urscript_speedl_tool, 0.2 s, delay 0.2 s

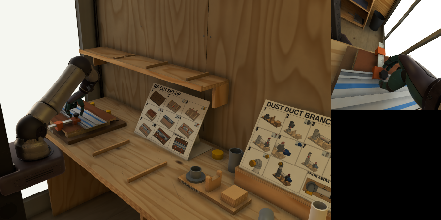R -506 709 1715, 0 100 1, -95 0 -31, 39, tips 15 20 124, 24 75 125, 6 74 126, -10 40 65, -21 39 59. Base. Camera 811, 0 37 93, 100 1 0

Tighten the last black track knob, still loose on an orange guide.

speedl(in_tool([0.002, 0.000, -0.001, 0.00, 0.00, 0.00]), a=5)
rq_move(148)
set_thumb([0.000, 0.000, 0.000])
set_index([0.000, 0.000, 0.000])
set_middle([0.000, 0.000, 0.000])
set_ring([0.000, 0.000, 0.000])
set_little([0.000, 0.000, 0.000])
set_base([0.000, 0.000, 0.00])
